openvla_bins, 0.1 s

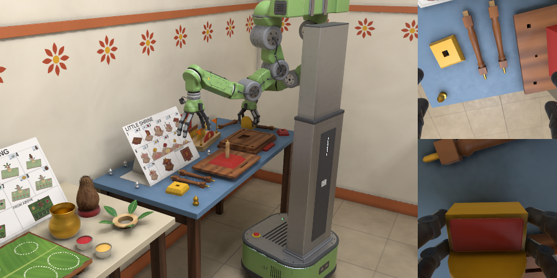R 248 -102 2716, 0 93 36, 81 21 -55, 74, tips 18 -45 146, 18 44 147, -18 44 147, -18 -46 147. L -66 -39 1965, 0 94 34, 71 -24 66, 126, tips 18 74 147, 18 -74 147, -18 -74 147, -18 74 147. Base. Camera 895, 0 -94 -34

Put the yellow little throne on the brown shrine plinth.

126 124 112 129 150 135 119 128 128 128 128 129 128 128 129 128 128 127 128 128 128 128 128 128 128 255 128 128 128 128 128 128 128 128 128 128 128 128 128 128 128
